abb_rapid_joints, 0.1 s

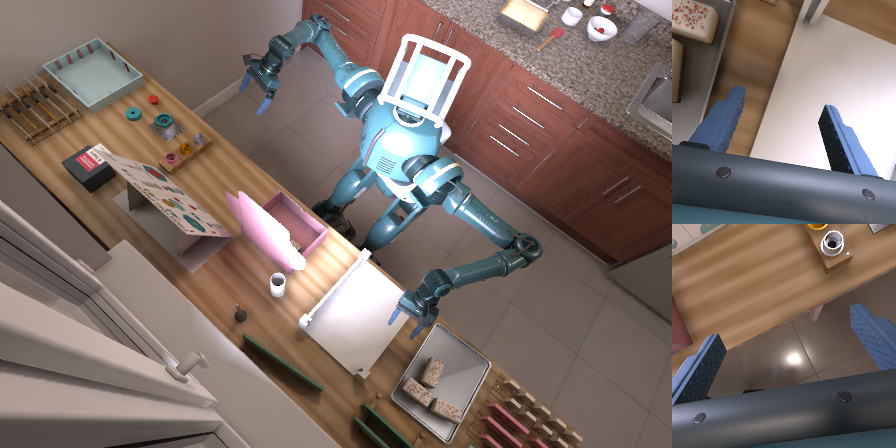R joints 91 100 -64 130 -90 82 31, 373 -397 272, 56 1 -83, 1 -100 0, 110. L joints 81 107 -79 123 -106 68 43, 367 509 164, 45 20 -87, 40 -92 0, 66. Torso joints 370. Base. Camera 816 514 1357, -35 -30 -89, -82 56 14
T_ROB_R: MoveAbsJ [91.4,99.5,-64.1,130.1,-89.6,81.9,31.1], vmax, fine, tool0;
T_ROB_R: g_MoveTo 110.0;
T_ROB_L: MoveAbsJ [81.1,107.0,-78.9,122.6,-106.1,68.5,43.0], vmax, fine, tool0;
T_ROB_L: g_MoveTo 65.6;
Set_torso [369.9];
Set_base [0.0,0.0,0.0];

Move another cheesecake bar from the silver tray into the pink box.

T_ROB_L: MoveAbsJ [79.5,110.7,-80.6,115.6,-102.8,63.3,34.1], vmax, fine, tool0;
Set_base [0.0,0.1,0.0];
